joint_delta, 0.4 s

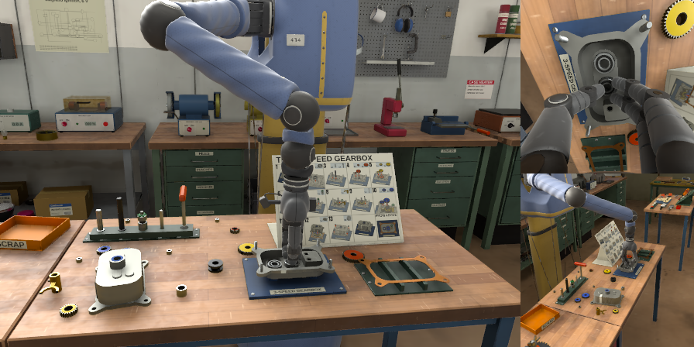R joints 85 26 -112 86 -65 -3 -23, 801 -129 62, -1 0 -100, -99 11 1, 10, tips 0 -16 177, 15 17 179, -15 16 179. Torso joints 916. Base. Camera 1659 -272 552, -95 6 -31, 6 100 2

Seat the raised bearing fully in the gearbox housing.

R491496498489507497493490t500527485i500476489m500476489 B500500500
